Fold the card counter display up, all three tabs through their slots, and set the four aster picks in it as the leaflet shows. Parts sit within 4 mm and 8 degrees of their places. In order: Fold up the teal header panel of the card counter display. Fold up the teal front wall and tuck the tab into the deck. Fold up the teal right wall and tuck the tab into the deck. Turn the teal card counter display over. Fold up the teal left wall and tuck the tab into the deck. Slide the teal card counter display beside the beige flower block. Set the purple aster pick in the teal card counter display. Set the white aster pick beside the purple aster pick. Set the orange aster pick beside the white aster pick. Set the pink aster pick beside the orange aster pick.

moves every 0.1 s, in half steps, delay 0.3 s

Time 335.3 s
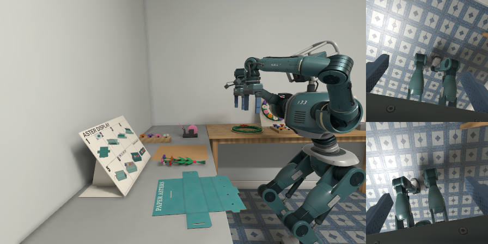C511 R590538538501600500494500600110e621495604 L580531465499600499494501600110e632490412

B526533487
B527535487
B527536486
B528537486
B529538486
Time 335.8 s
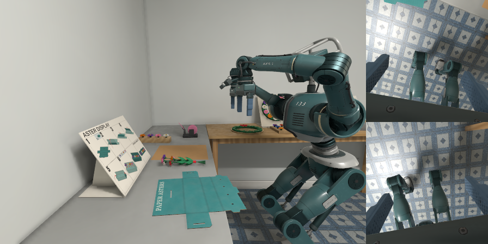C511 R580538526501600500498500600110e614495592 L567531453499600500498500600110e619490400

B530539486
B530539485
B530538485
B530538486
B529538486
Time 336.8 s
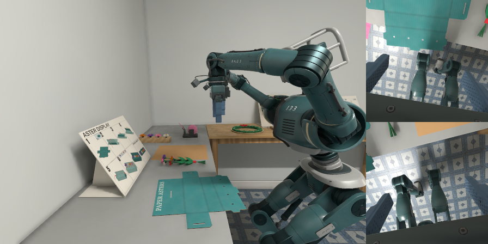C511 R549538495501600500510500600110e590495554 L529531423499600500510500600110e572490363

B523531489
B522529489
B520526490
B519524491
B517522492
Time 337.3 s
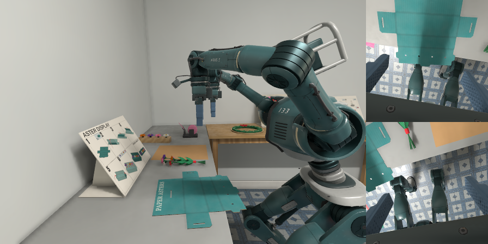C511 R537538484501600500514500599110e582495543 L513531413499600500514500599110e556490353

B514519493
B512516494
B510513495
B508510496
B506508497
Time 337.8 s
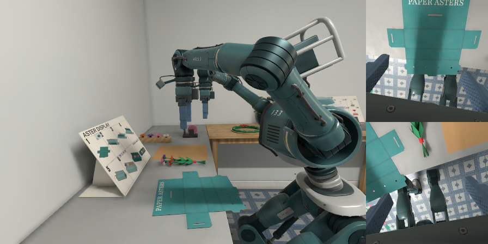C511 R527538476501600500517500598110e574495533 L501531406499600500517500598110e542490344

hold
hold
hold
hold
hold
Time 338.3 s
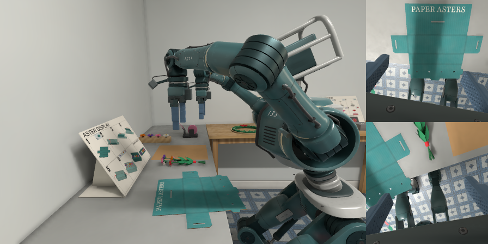C511 R523538472501600500519500598110e571495530 L496531403499600500519500598110e536490341

R494524489491524492460 L498526514500526500500
R488546478482548485460 L497554528502552498500
R484556473479556480460 L494566533503562496500
R485554471479556482460e487524506 L496562532502562498500e473528516
R484552473479554482460e490524508 L498560532502562498500e475526518
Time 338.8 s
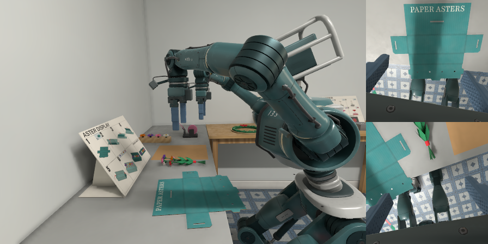C511 R523540472503600497526502597109e570496530 L496533405499600500526500597110e535491341

R484552473477556482460e492528513 L496562532502562498500e472530519
R482552473477556482500e493530515 L494564532502562498500e472534521
R482550473478556484500e495530515 L494560532502562498500e474534522
R482548473478556484500e498528514 L493556529502562498500e476534522
R482546473479556482500e500526514 L491556527502560498500e478536522
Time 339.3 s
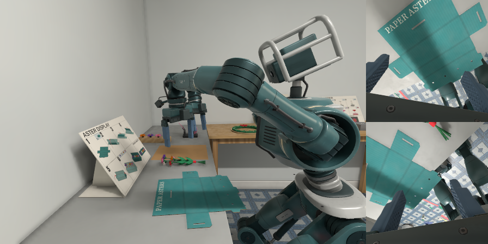C511 R519555464513595473572510568063e566503532 L495551414502600501576498565110e527500345

R482542475479556482500e502526514 L488556524502554500500e480534523
R482542473478552484500e500526512 L484556524502544500500
R479548470480534488500e489530504 L478558522500524500500
R477554468483514495500 L472560521500508500500
R478558464484504499500 L464562520
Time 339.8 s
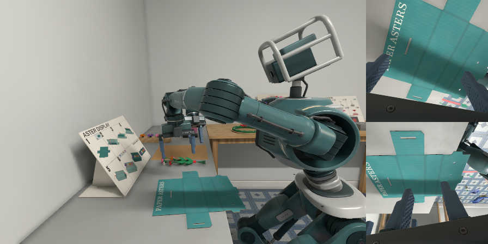C511 R513569456505585447599503514041e565512536 L492568422504600500599496510110e519511353

R479556458484500499500 L460560519
R479556458484500499500 L456558517
R481552460484500501500 L459554515
R488532476 L476532508
R495510491 L491510503
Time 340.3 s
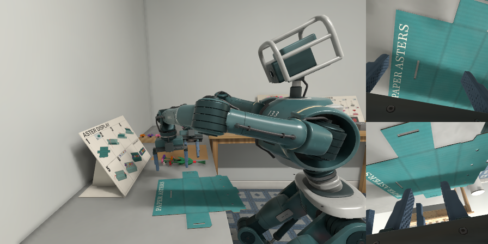C511 R507584446503575434600499503041e557525533 L483585428505600500600495503110e515521363

hold
hold
hold
hold
R505524493 L506522499e500500500
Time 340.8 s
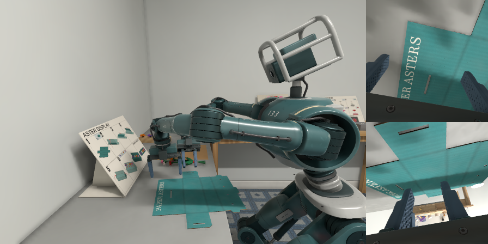C511 R505590441502571430600500503041e555529532 L479590430505600500600495503110e514525365

R509550485 L510542500
R509556485 L510544502
R506548489 L506538499
R503542494 L504532501
R500534500e493516493 L502526500
R500524502500500500500e495510495 L500514500
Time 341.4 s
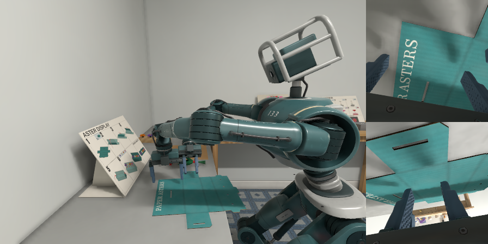C511 R507598439502571430600500503041e553533530 L480597430505600500600495503110e514526365

Re497508495
hold
hold
L508504499
L516502499
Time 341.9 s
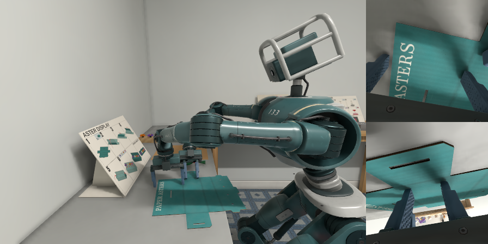C511 R507602438502570428600500503041e552536530 L481602430503600501600497503109e514529365

hold
L508500501
L506496501
L506490503
L498492502
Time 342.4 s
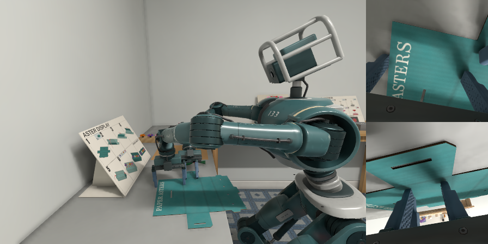C511 R506602438502569428600500503041e552536530 L482602429503600500600497503110e514529364

L491498503
L491506503
L498512502
L504510499
L510504500
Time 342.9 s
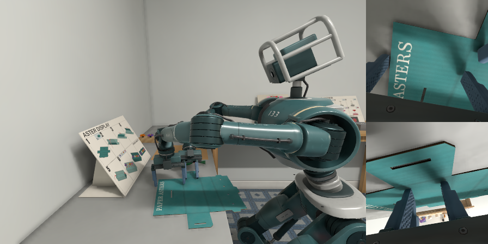C511 R507602438502570428600500503041e552536530 L481601429504600500600496503110e514529365

L510500500
L506494501
L506486501e502484500
L506482503e502484500
L506488503
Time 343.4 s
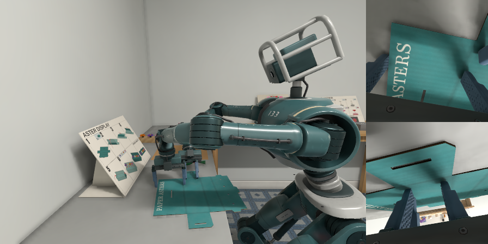C511 R506602438502569428600500503041e552536530 L482602429503600500600497503110e514529364

hold
hold
L508484503
L512466502
L518456503
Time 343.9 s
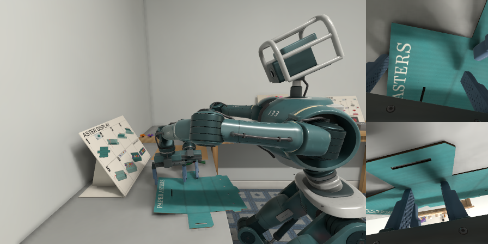C511 R506602438502569428600500503041e552536530 L483599429504600500600496504110e514527364

L522454504
L528454503
L532454504e508470491
L538456503e510468490
L546460504e510470488
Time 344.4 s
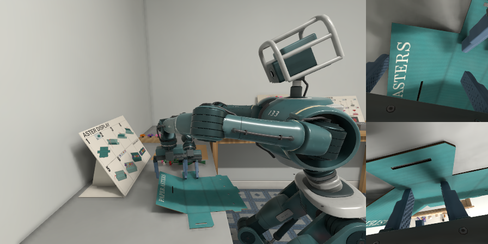C511 R506602438502570428600500503041e552536530 L486589429503600500600497504110e515521361

L558470504501500494500e508476487
L566482504499500492500
L566492504
L559496502
L550498503
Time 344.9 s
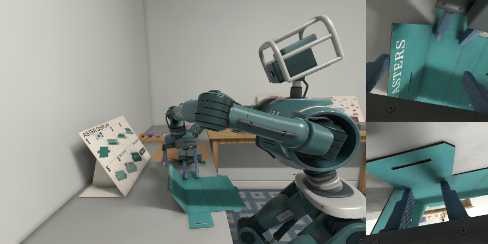C511 R507602438502570428600500503041e552536530 L498578430505600501600495504110e518513358

L542498501
L530498501
L516496501
L508490501
L506484501
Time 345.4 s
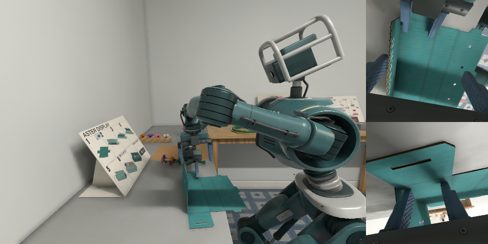C511 R507602438502570428600500503041e552536530 L513577430506600500600494504110e519511356

L506478503e506484499
L506476503e506484499
L512478502e506486499
L522486500e507486497
L538514492501500506500
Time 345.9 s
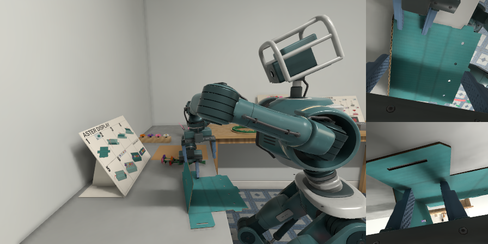C511 R507602438502569428600500503041e552536530 L515574430507600500600493504110e519509356

L551548485500500514500
L553566485498500512500
L551572489499500508500
L548576492501500506500
L546572492e490516521
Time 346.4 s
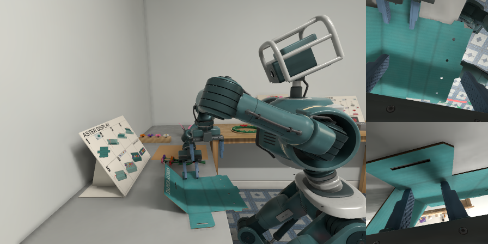C511 R507602438502570428600500503041e552536530 L526577428500600500600500504110e521507355

L527544495
L508514499500500500500
hold
hold
hold
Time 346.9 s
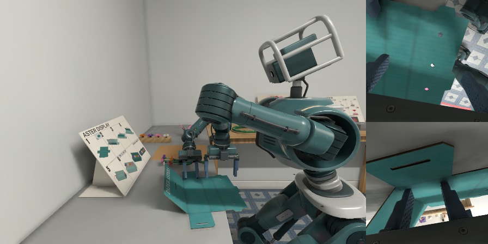C511 R507602438502570428600500503041e552536530 L536593426496600500600504504110e519510359

hold
L496500501
L494502501
hold
hold
hold
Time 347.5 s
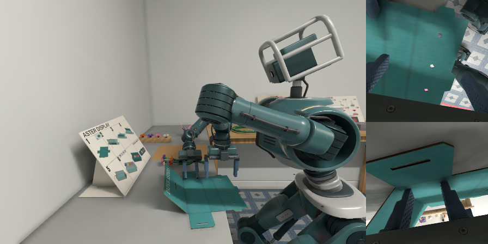C511 R507602438502570428600500503041e552536530 L536593427496600500600504504110e519510359

R504526501 L499522504499498504500
R504528501 L501544508499494508500
L499548506499496508500
L498538502499498506500
L496520499
R504528503 L496508499
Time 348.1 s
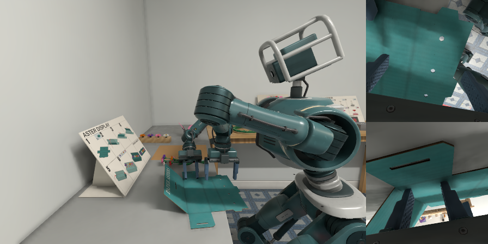C511 R507602438502569428600500503041e552536530 L536599428492600500599508506110e517513364

L490502500
L484498499
L486490500500500500500
L490482500
L490480500e507480495
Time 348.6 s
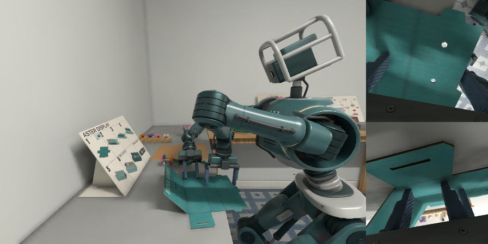C511 R507602438502569428600500503041e552536530 L535603428490599499599510506110e517515364

L490480500
L489488502
hold
hold
L489482502501500508500
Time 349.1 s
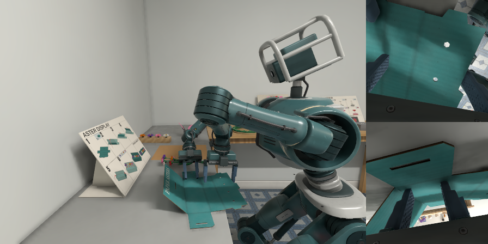C511 R507602438502569428600500503041e552536530 L534598427491600499599509506110e518511363

L487464502499500516500
L484452501499498526500
L480448500498498534500
L476448500498500536500
L474452499498500532500
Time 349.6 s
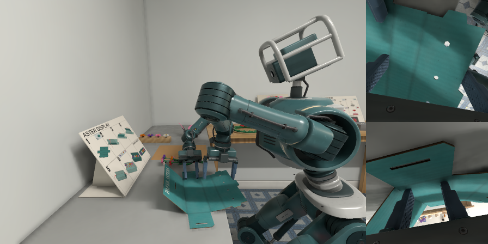C511 R507602438502569428600500503041e552536530 L533594427486599499599514506110e519508363

L465458500498498524500
L460466499499498516500
L450478497e509488481
L442488496
L432494494
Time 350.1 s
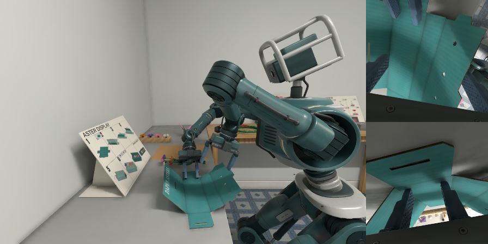C511 R507602438502569428600500503041e552536530 L528580427459591497591542506110e526496365

L424500495
L414510493
R502528502504498499500 L418512494499500504500
L426516493e492514497
L436518495e494512499
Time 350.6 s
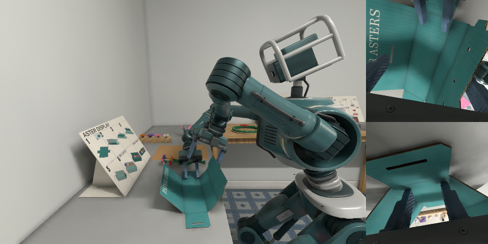C511 R507602438502569428600500503041e552536530 L514576426458591498591542506110e525497359

R504528503 L444520496500500500500e492516501
L450524497501500494500
L456526496500500486500
L466526498501500480500
L478518498502500486500
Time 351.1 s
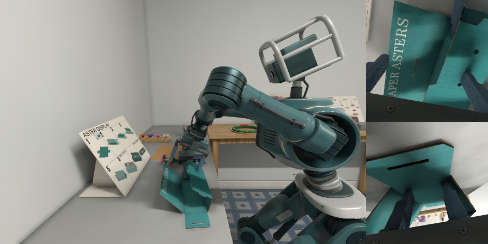C511 R506602438503569428600500503041e552537530 L495580425459591498591541506110e522503356

L488508498501500496500
hold
hold
L481512503500504490500
L467520504500508476500
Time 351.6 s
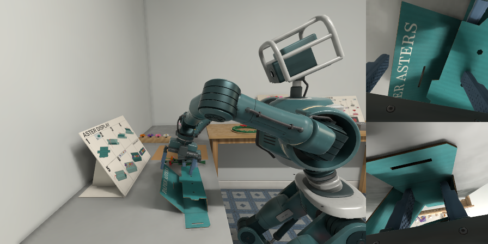C511 R506602438502569428600500503041e552537529 L489584425470595499595530506110e520508355

L471524503501506470500
L486524502503502470500
L496520501503500472500
L506516503500500476492
L526508503e500500502
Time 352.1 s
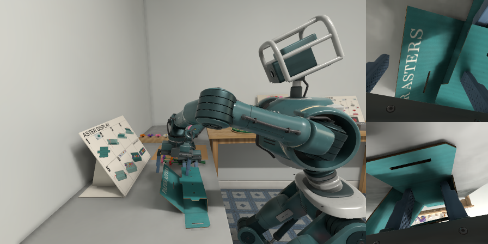C511 R506602438502569428600500503041e552537529 L485587425489599500599511503110e517516357

L544502504500500502470e506482487
L548498502e509478481
L546500502
L532506502
L512508500500500498460
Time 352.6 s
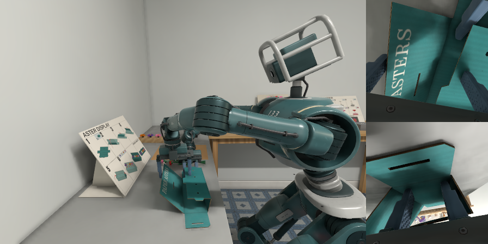C511 R506602438503569428600500503042e552537530 L491589425500600500600500503110e517516357

L500506500500500498460
L496504499500500500462
hold
hold
hold
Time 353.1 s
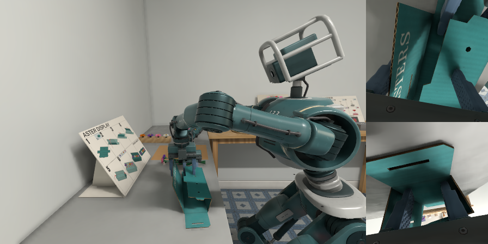C511 R506602438503569428600500503041e552537530 L496588425500600500600500503070e517515356

hold
L498504502500500500494
hold
L496504501500500500493
L496506501
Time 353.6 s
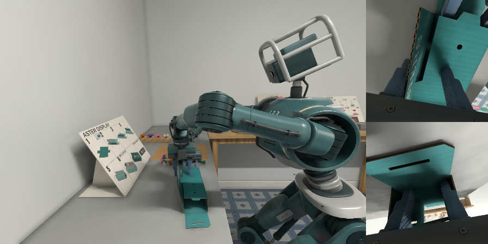C511 R506602438502569428600500503041e552537530 L496588425500600500600500503043e517515356

L494508501500500502494
hold
L494510501500500502493
hold
L496510501500500502495
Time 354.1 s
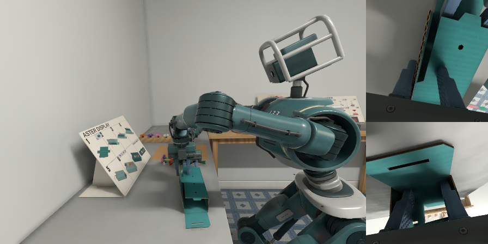C511 R507602438503569428600500503041e552537529 L497588425501600500600499503031e517515356

hold
L498508500500502502494
L498508500
L496508501500500500500
L494508501
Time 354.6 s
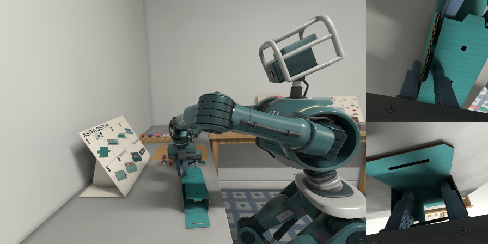C511 R506602438503569428600500503041e552537530 L496589425501600500600499503021e517516356

L492508501
L492508501
hold
hold
L496508499500500502484
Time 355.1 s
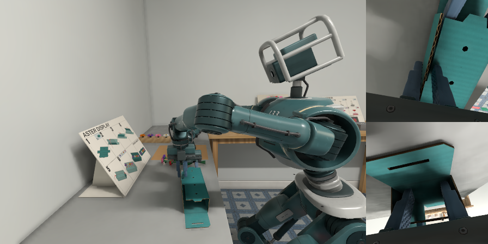C511 R507602438503569428600500503041e552537529 L495590425500600500600500503016e517516356

hold
hold
hold
L498508502500500500500
hold
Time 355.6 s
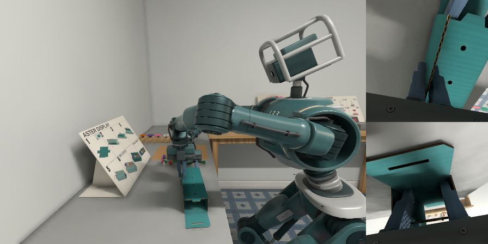C511 R506602438503569428600500503041e552537529 L495590425500600500600500503003e517516356

hold
R502510502506500501495
R500494502
R500492500
R498490502
R499482518500500500500
R497466538500502500503 L500508500
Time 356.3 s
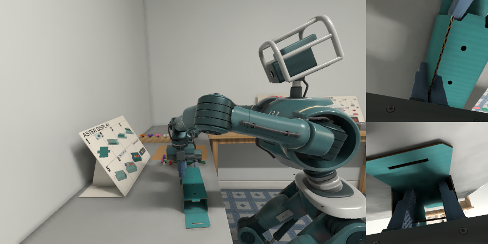C511 R507602439503570429600500503036e552535529 L495590425500600500600500503001e517516356

R494456556
R493456564500500500500
R494450566
R494444566e536478529 L498504500
R496442566e534472524 L498482500
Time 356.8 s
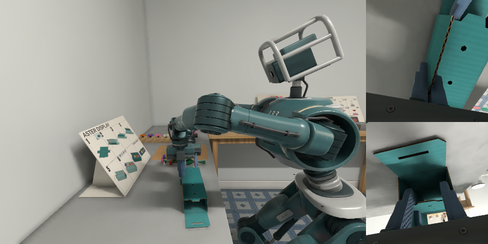C511 R506593448502571429600500502040e559531536 L495590426500600500600500502001e517516356

R497446562 L498456500
R500466536 L500438500
R500490512 L500438500e511470498
L498440500e512468500
L500440500
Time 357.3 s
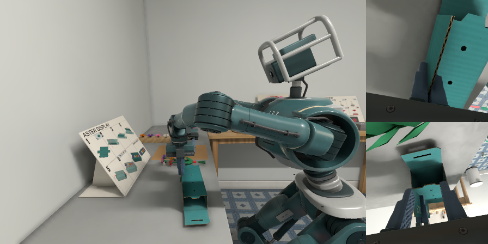C511 R505579465501571429600500502040e567526542 L495584426500600500600500503001e518513355

L500438502
L498438500
L500442500
R501500496 L500446500
R500496476 L500466500e508482503
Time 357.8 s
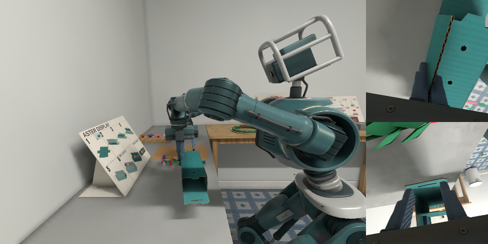C511 R505578465502571429600500502040e567526542 L495568425500600500600500503001e521507355

R502488456 L500488500
R501472458
R501458470
R502450476
R502452478
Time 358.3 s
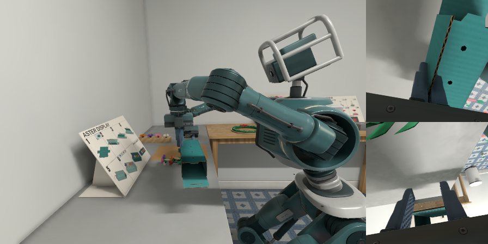C511 R505576459502571429600500503040e565524540 L495557425500600500600500503001e523502355

R501460472
R502468466
R502478466
R502486468
R501494474
